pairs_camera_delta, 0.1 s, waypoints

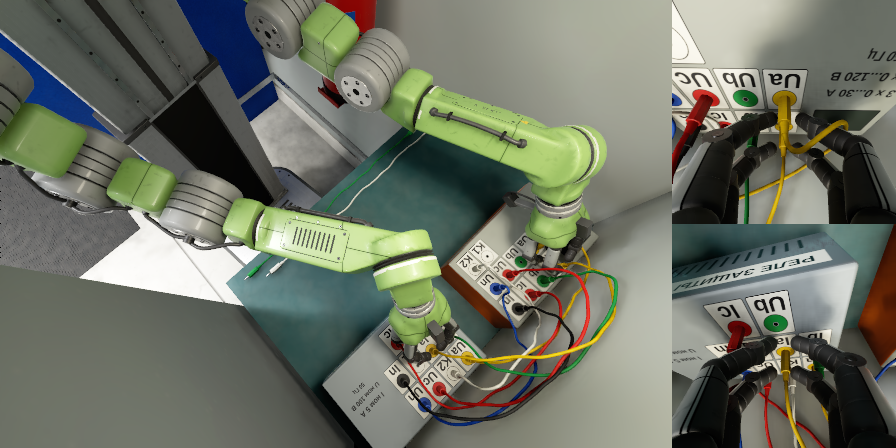R 164 211 575, 32 65 69, 84 -53 12, 13, tips 18 -14 147, 18 15 147, -18 14 147, -18 -16 147. L 412 62 606, 41 62 67, 74 -66 15, 17, tips 18 19 147, 18 -14 147, -18 -15 147, -18 16 146. Base. Camera 746, -6 -30 -95

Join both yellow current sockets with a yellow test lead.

R: position x=+1 y=+0 z=+1 rotation rx=-0.1 ry=+0.0 rz=-0.1 grip=+1 thumb thumb_x=+0 thumb_y=+0 thumb_z=+0 index index_x=+0 index_y=+0 index_z=+0 middle middle_x=+0 middle_y=+4 middle_z=+1 ring ring_x=+0 ring_y=+0 ring_z=+0 | L: position x=+1 y=+0 z=+1 rotation rx=-0.2 ry=+0.3 rz=-0.1 grip=-1 thumb thumb_x=+0 thumb_y=-1 thumb_z=+1 index index_x=+0 index_y=+0 index_z=+0 middle middle_x=+0 middle_y=+1 middle_z=+0 ring ring_x=+0 ring_y=+0 ring_z=+0 | base forward=+1 left=+0 turn_left=+0.0
